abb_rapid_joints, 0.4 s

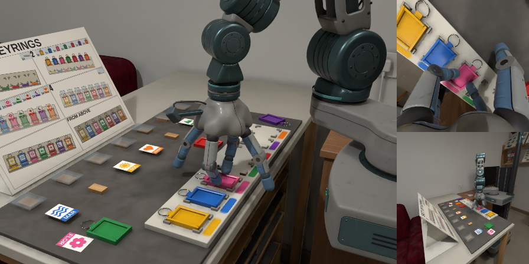R joints 33 -77 5 140 0 35 135, 381 87 884, 0 0 -100, 0 -100 0, 26, tips 0 -22 156, 98 0 156, 0 23 156, -98 0 156. Torso joints 591. Camera 106 743 1276, 41 -82 -39, -89 -45 0
MoveAbsJ [32.7,-77.3,5.5,139.9,0.2,34.6,134.6], vmax, fine, tool0;
g_MoveTo 26.2;
Set_thumb [0.0,-22.3,156.2];
Set_index [97.6,0.0,156.1];
Set_middle [0.0,22.9,156.3];
Set_ring [-97.9,0.0,155.8];
Set_torso [591.3];

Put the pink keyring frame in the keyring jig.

g_MoveTo 47.4;
Set_thumb [0.0,-34.6,157.6];
Set_index [117.2,0.0,143.6];
Set_middle [0.0,34.8,157.6];
Set_ring [-123.7,0.0,138.4];
